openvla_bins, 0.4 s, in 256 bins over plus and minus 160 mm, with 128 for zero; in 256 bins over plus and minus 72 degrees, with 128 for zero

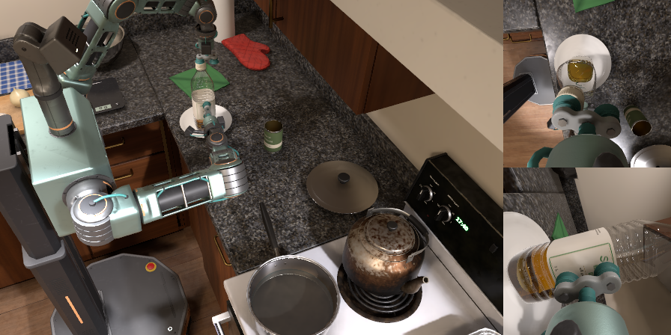R -162 -207 1727, -25 -70 67, 1 -69 -72, 0. L -152 -359 1631, -3 69 73, 100 -2 6, 0. Camera 1192, 0 -70 -72

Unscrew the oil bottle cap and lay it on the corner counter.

126 126 131 128 128 128 0 122 119 139 128 88 86 0
